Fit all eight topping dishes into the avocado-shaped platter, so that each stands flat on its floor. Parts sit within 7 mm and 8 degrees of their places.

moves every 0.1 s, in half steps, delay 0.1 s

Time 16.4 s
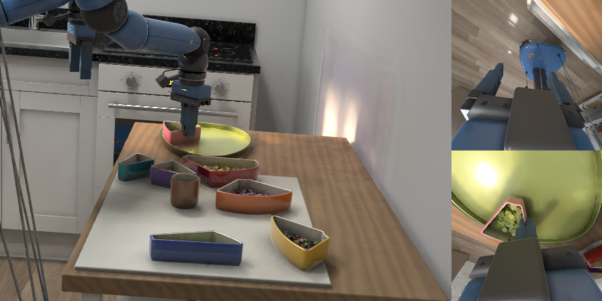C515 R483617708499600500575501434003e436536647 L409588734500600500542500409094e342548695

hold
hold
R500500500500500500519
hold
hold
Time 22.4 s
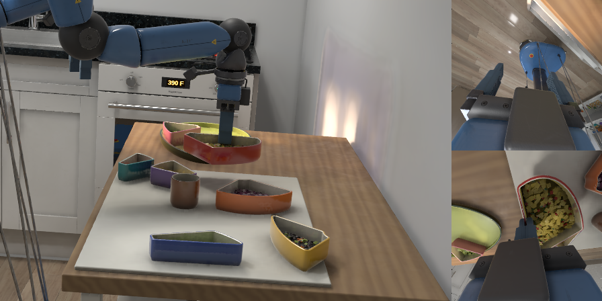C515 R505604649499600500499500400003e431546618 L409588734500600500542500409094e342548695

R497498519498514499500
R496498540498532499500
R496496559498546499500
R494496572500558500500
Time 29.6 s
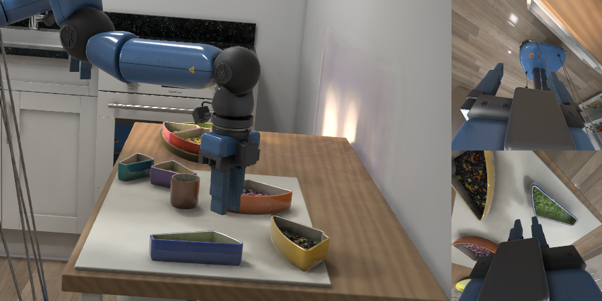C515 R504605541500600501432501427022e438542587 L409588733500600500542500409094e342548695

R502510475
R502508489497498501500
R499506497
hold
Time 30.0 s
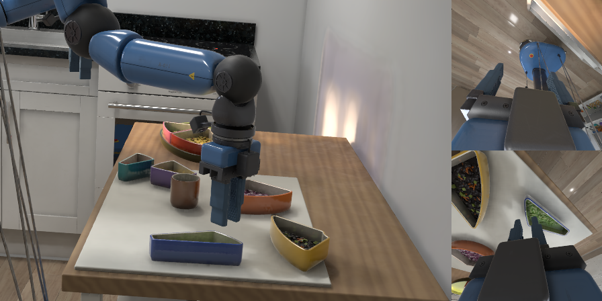C515 R505607536500600500435500424022e441540583 L409588734500600500542500409094e342548695

hold
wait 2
R500516500
R499532497
R499538497
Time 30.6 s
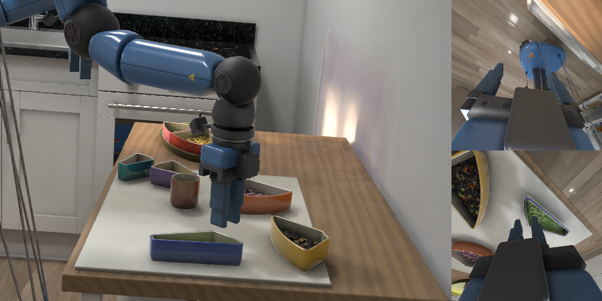C515 R504609536500600500435500424022e441540583 L409588734500600500542500409094e342547695

R500536500501500498491
R500524500
R500512500
hold
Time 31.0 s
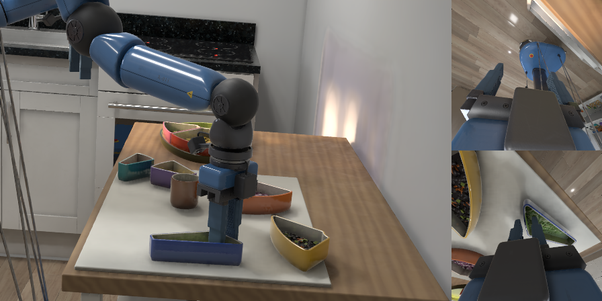C515 R504616536500600500435500424022e442539582 L409588734500600500542500409094e342548695

hold
R500500500500500500487
hold
hold
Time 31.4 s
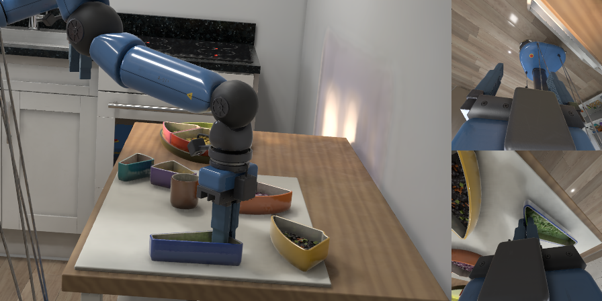C515 R505617536500600500435500424004e442539582 L409588734500600500542500409094e342547695

hold
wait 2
R500480500
R500458500
R500438500
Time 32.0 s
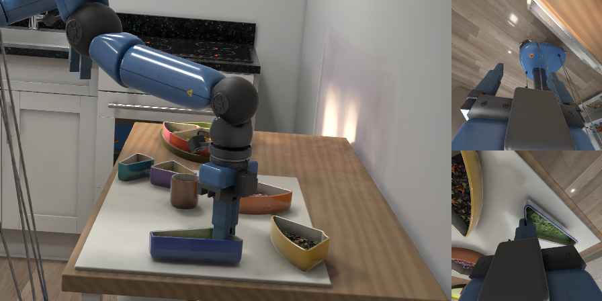C515 R505614536500600500435501424004e442539582 L409588734500600500542500409094e342548695

R500426500
R499440502
R497468501
R500488500
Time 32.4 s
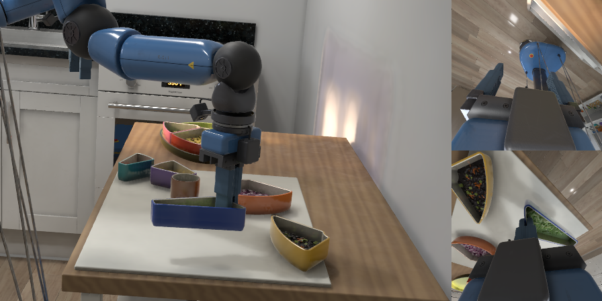C515 R504601536501600500435501424004e440540583 L409588734500600500542500409094e342548695

R501496498
hold
hold
R501498524499506502500
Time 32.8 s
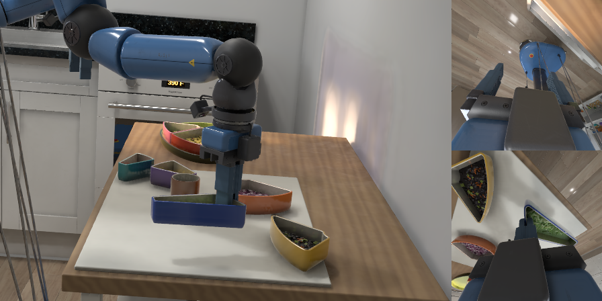C515 R505600536500600501435501424004e440540583 L409588733500600500542500409094e342548695

R503496552499512502500
R503498573500520500500
R504498590500524500500 L499500502
R505500603500526500500
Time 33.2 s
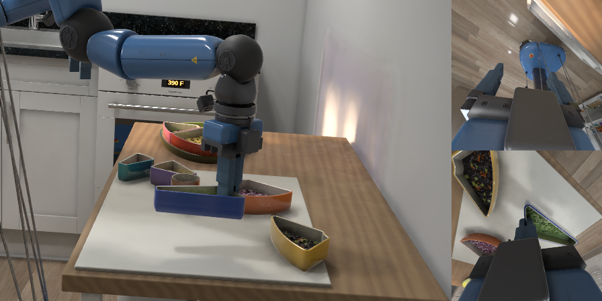C515 R505600548500600500427500432004e438543588 L409588734500600500542500409094e342548695

R506500609500528500500
R505498610500526500500
R505498610502526501500
R505500610502526501500
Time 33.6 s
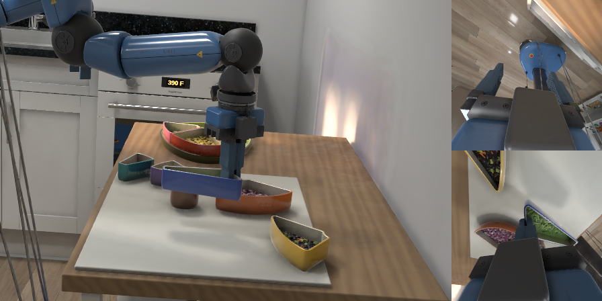C515 R507600572500600499414500448004e432546598 L409588734500600500542500409094e342547695

R505500610500526500500
R507498611500526500500
R507498611502528501500
R507500611502528501500
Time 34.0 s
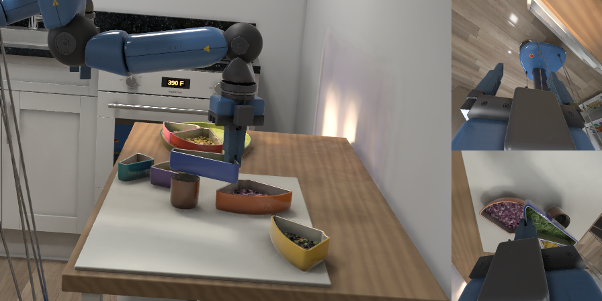C515 R508600596500600499406500467004e429548605 L409588734500600500542500409094e342547695

R506500609502526501500
R508498610501526498500
R507498611501526498500
R507498611502526501500
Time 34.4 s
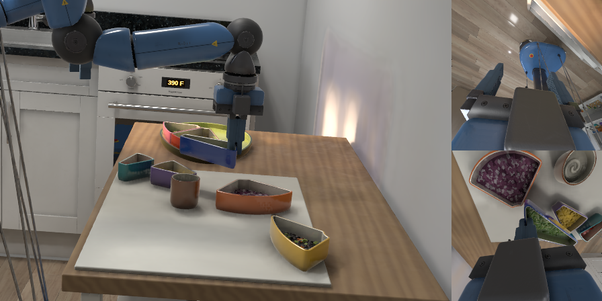C515 R509600621500600499401500487004e430547611 L409588734500600500542500409094e342547695

R507498611502526501500
R509498612502526501500
R507500611502526501500
R507498611500528500500
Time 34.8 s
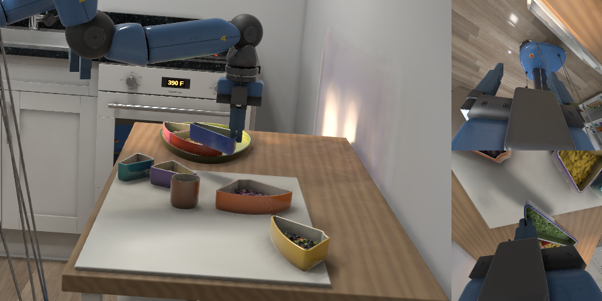C515 R511600645500600500400500507004e435546617 L409588734500600500542500409094e342547695

R507498611500528500500
R507496611502526501500
R508498610503526499500
R506502601503526499500
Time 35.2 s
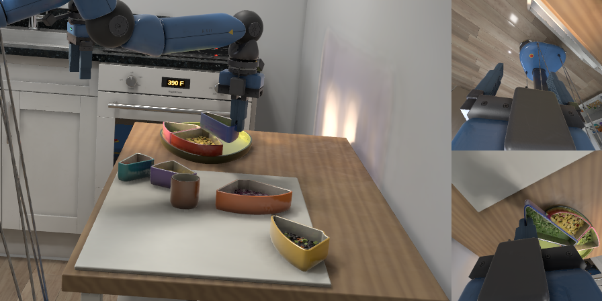C515 R512601667500600499403500525004e442541628 L409588734500600500542500409094e342547695

R505506589500526500500
R506510568500524500500
R504514545502520501500
R501512524503512499500
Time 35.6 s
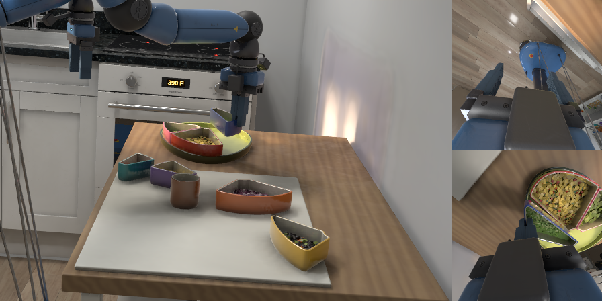C515 R513603688500600499411500545004e449533640 L409588734500600500542500409094e342547695

R501508510503506499500
R500504500
R500500500
R500500500500500500500
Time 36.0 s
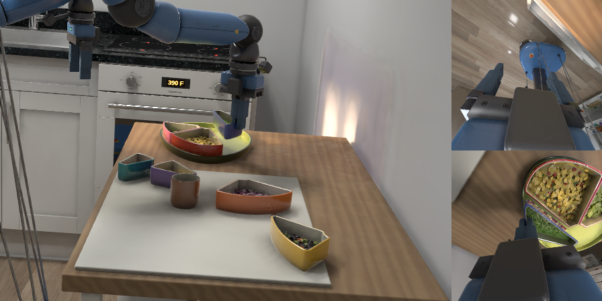C515 R513605690500600500413500550004e451531642 L409588734500600500542500409094e342547695

hold
hold
hold
hold
hold
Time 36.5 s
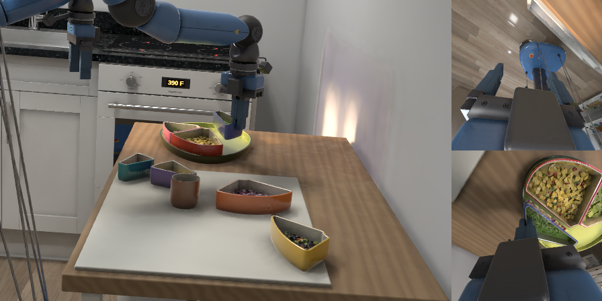C515 R513605690500600500413500550004e451531642 L409588734500600500542500409094e342547695

R497514501
R496530502
R497540501
R500540500
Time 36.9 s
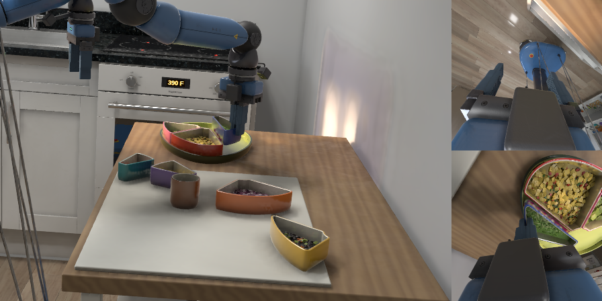C515 R513610690500600500413500550004e451531643 L409588734500600500542500409094e342547695

R500530496
R500518493
R497512493
R498506496
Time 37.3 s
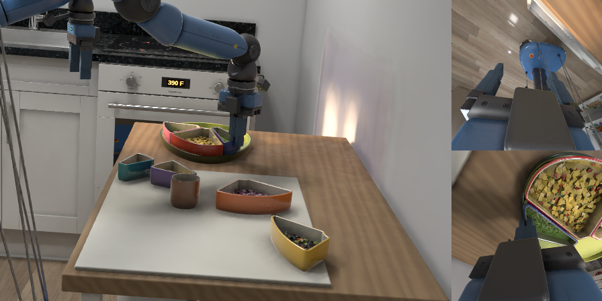C515 R513616689500600500413500550004e453529644 L409588734500600500542500409094e342547695

hold
hold
R499500502500500500518
hold
hold
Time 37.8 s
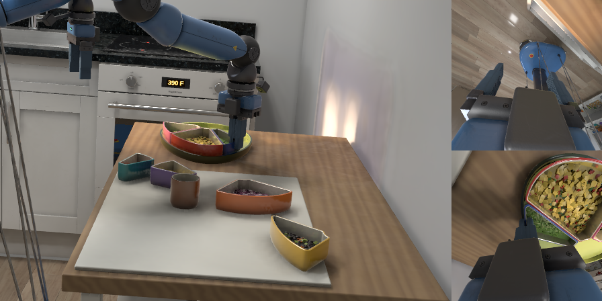C515 R513617689500600500413500550004e453529644 L409588734500600500542500409094e342547695

hold
hold
hold
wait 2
R501476498
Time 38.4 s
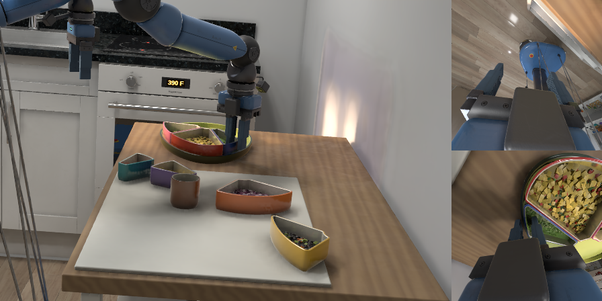C515 R513617689500600500413500550022e453529644 L409588734500600500542500409094e342547695

R502452494
R502446471
R504450441
R508466413500498500500
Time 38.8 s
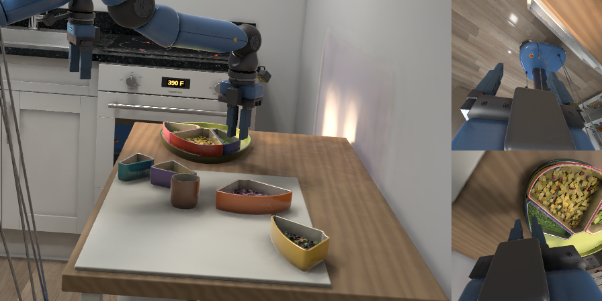C515 R513609687500600500413500549022e450533640 L409588734500600500542500409094e342547695

R512484396500492500500
R511494391500488500500
R511498391499484502500
R512500392497482501500
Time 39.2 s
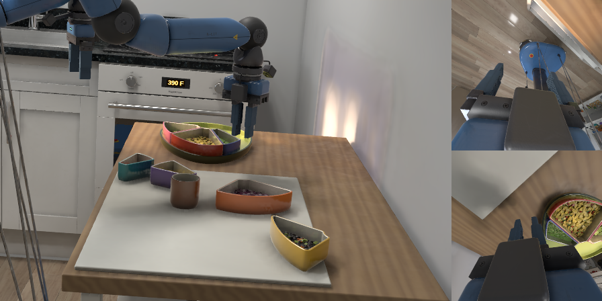C515 R515604665500600501411500545022e444540628 L409588734500600500542500409094e342547695

R512500392498484499500
R510500392500484500500
R511500391500482500500
R511500391498482499500
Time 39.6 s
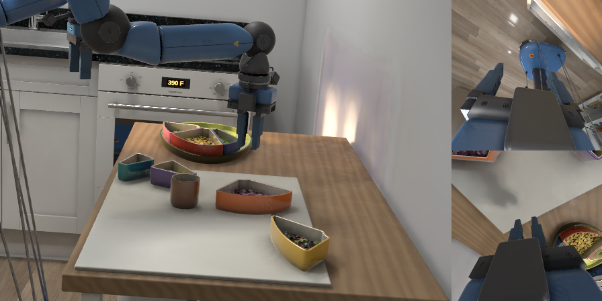C515 R518604641500600501406500533022e441543618 L409588734500600500542500409094e342547695

R511500393498484499500
R511500393499484502500
R512500392499484502500
R512500392498484499500
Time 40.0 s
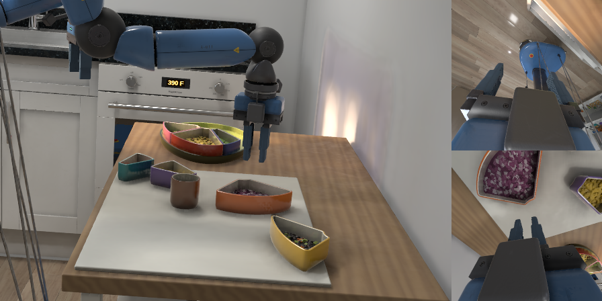C515 R520604617500600501402500520022e441544611 L409588734500600500542500409094e342547695

R510500392498482499500
R510498392500482500500
R511498393500484500500
R511500391498484499500
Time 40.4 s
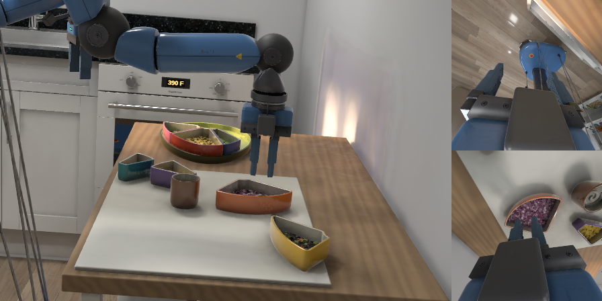C515 R523604593500600501400500507022e444542603 L409588734500600500542500409094e342547695

R512500392498482499500
R511500393497482501500
R510498395497484501500
R509500401500484500500
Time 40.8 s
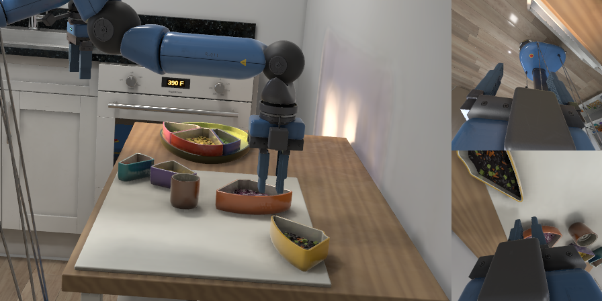C515 R525604569500600500400500494022e450538594 L409588734500600500542500409094e342547695

R508504413500484500500
R508506432500486500500
R505508451498488499500
R503508473498492499500
